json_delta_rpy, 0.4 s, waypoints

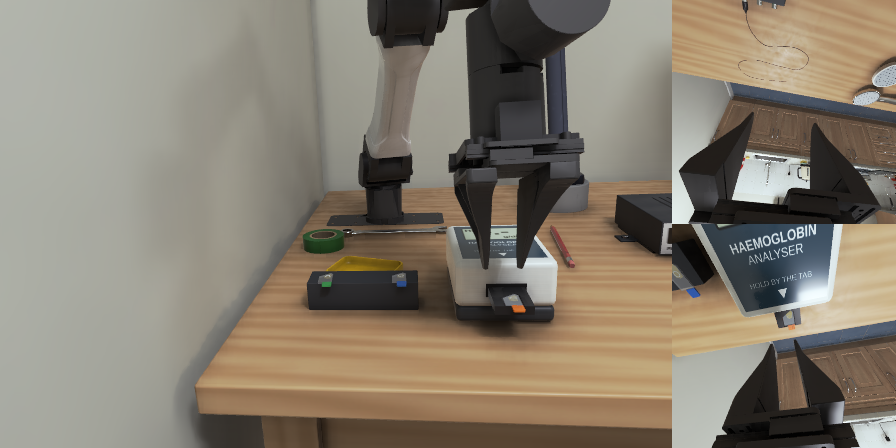R 493 -174 86, 30 1 -95, -2 100 1, 26. L 308 299 291, 48 -1 -88, 2 100 0, 75. Camera 936 -249 245, -95 -15 -27, -14 99 -6

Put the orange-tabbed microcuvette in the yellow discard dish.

{"right": {"position": {"x": 11.6, "y": 6.2, "z": -16.0}, "rotation": {"roll": -0.3, "pitch": -0.3, "yaw": -0.7}}}
